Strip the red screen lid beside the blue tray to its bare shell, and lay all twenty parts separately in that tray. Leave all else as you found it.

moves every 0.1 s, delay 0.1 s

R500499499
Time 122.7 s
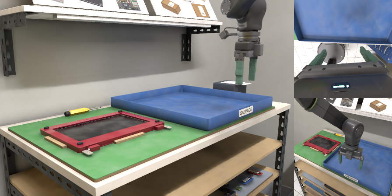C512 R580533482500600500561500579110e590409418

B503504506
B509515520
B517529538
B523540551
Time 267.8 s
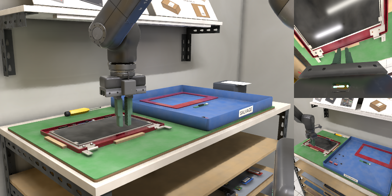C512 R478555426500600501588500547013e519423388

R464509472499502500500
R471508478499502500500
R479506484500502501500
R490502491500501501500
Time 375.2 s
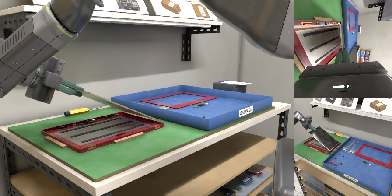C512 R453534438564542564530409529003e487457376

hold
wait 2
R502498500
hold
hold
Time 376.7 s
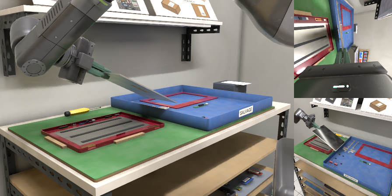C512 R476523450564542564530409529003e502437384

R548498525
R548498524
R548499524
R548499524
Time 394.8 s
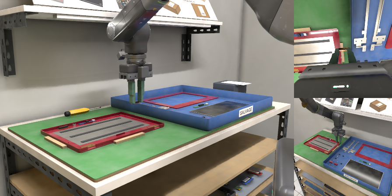C512 R495550486500600500571500570027e529435421

R545500507
R538508504
R528517499
R519524495
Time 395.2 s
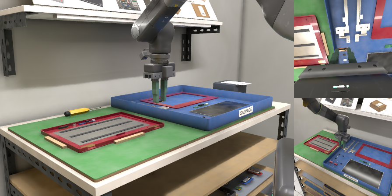C512 R512553488500600500571500570027e536433424

R510524494
R503519495
R500511497
R500504498500500500510
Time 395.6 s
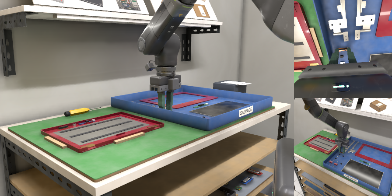C512 R514562487500600500571500570027e535436426

R501500499500500500508
hold
R500499499
hold
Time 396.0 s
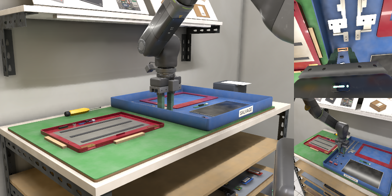C512 R514562487500600500571500570035e535436427

hold
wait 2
R500493500
R499485501500500500491
R496478502
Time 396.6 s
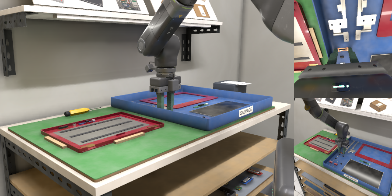C512 R514560487500600500571500570035e536435426

R490475503500500500482
R482478500
R474483495
R466489490
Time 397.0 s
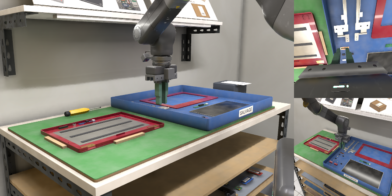C512 R508551488500600500571500570017e534432422

R460495486
R455501483
R452506480
R452509479
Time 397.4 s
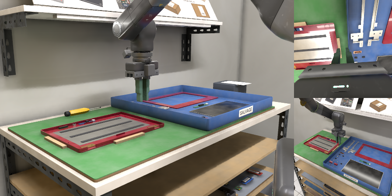C512 R489550482501600500571500570017e524436417

R453509479
R453510479
R454511479
R457510481
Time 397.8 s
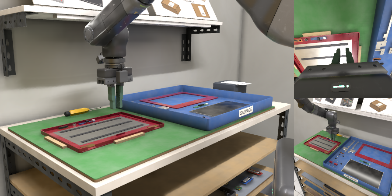C512 R467555473501600500571500570017e512443413

R463509483
R472507487
R481505491
R491502495
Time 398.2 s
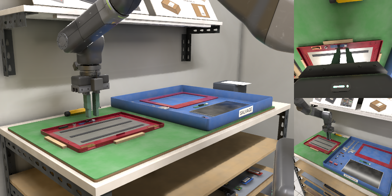C512 R452559467501600500571500570017e505450410

hold
R500499499
hold
hold
R501503500
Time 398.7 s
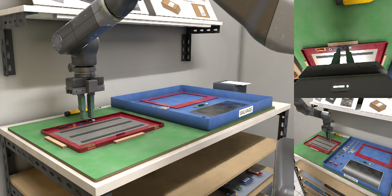C512 R451559466500600500571500570017e505450410

R501507500
R501506500
R500503499
hold
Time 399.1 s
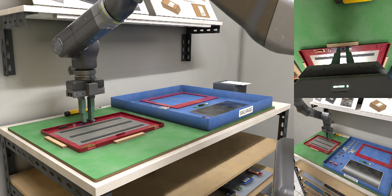C512 R451562466500600500571500570017e504452410

hold
R501499500500500501483
hold
hold
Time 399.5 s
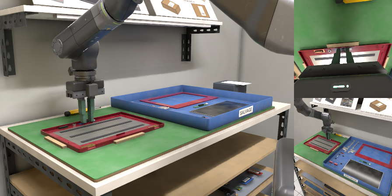C512 R451562466500600500571500570017e504451411

hold
hold
hold
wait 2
R499499500
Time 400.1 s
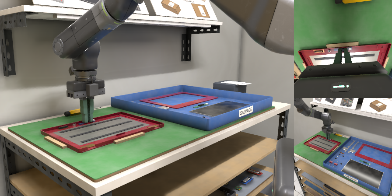C512 R451562466500600500571501570008e504451411

R498498501
R498497501
R498496501
R500494500501500500500
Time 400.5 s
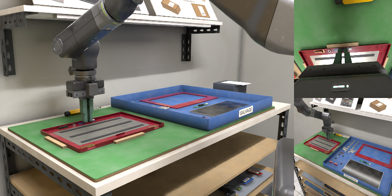C512 R450562466500600499571500570008e504452411

R500493500
R501493498
R502495497
R502497498
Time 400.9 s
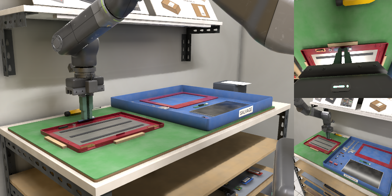C512 R450559466500600500571500570008e505450410

hold
hold
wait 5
R511497503
R522493507
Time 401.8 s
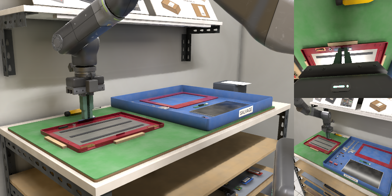C512 R451559466500600500571500570008e506449410

R533489511
R541488514
R546487516
R547487518
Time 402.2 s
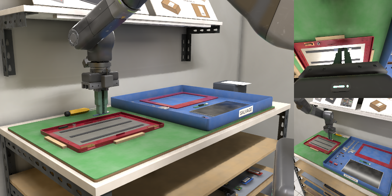C512 R467555472500600500571500570008e515440413

R548489519
R548491521
R548492522
R548495522
